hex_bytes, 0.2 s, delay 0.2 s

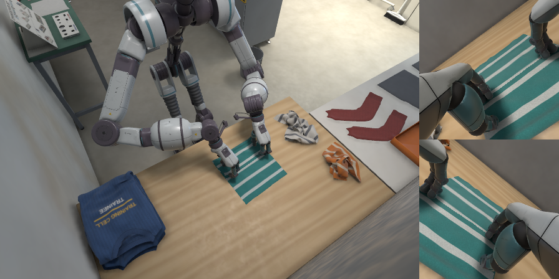R 90 1149 606, 1 100 -1, 66 -1 -75, 39, tips 21 29 153, 30 88 155, 6 88 155. L 251 1149 724, 1 100 -1, -51 2 86, 40, tips 21 -28 153, 30 -88 154, 6 -88 155. Base. Camera 1971, 0 83 56, 100 0 0

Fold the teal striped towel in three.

800800800800800800A81800800800800800800800800800800800800800800800AC68017FD80180180E80080080080076A85E7EC
